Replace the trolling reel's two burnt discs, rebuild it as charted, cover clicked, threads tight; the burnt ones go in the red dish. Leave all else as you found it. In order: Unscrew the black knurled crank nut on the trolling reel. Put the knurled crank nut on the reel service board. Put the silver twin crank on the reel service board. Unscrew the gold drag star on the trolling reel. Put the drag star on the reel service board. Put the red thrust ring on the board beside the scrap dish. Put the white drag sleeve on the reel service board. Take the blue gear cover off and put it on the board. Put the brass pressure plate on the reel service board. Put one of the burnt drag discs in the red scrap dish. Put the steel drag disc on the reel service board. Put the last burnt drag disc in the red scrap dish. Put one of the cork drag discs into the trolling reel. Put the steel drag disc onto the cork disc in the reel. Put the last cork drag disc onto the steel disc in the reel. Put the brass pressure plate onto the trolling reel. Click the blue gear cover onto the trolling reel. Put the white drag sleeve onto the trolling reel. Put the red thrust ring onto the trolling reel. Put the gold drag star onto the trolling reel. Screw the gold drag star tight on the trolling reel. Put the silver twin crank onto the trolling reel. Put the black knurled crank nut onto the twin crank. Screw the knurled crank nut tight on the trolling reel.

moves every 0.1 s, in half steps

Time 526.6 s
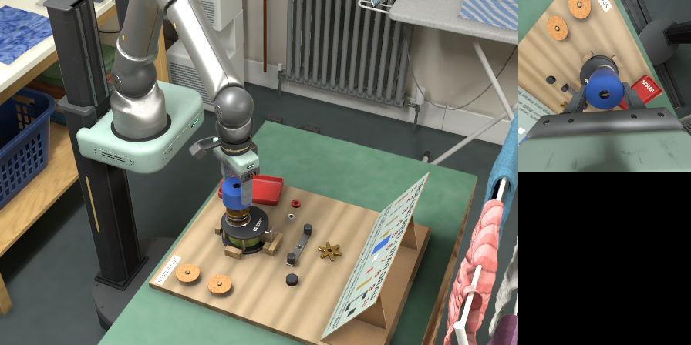C541 R486759534500600500444500583064e444663605

R500438500
R504444501
R522464505
R543490512
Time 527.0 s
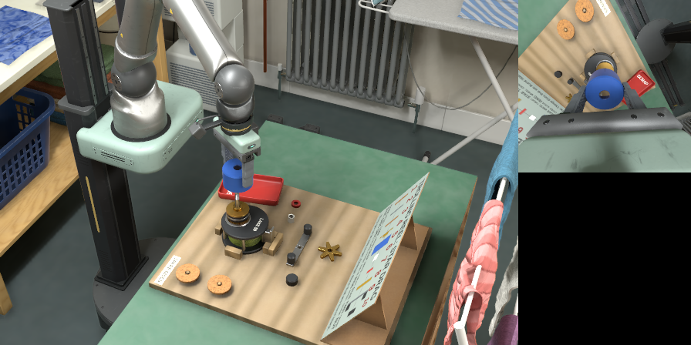C541 R488747535500600500444500583064e442662607

R564518520
R580536524
R585548525
R583554525
